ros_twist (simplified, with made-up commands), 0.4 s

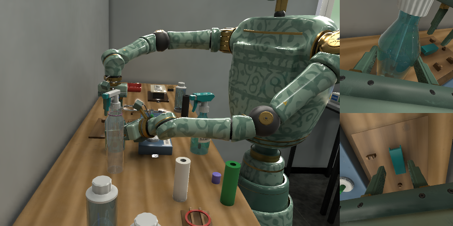R 583 -316 84, -1 -1 -100, 91 -41 -1, 46. L 625 -157 76, 50 -82 -29, -85 -52 1, 71. Base. Camera 915 664 427, -50 -81 -31, -86 50 7

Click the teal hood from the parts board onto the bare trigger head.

right_twist: {linear: {x: 0.005, y: -0.003, z: -0.059}, angular: {x: 0.00, y: 0.00, z: 0.00}}
right_gripper: {position: 0.046}
left_twist: {linear: {x: 0.000, y: 0.000, z: 0.000}, angular: {x: 0.00, y: 0.00, z: 0.00}}
left_gripper: {position: 0.065}
cmd_vel: {linear: {x: 0.000, y: 0.000}, angular: {z: 0.000}}
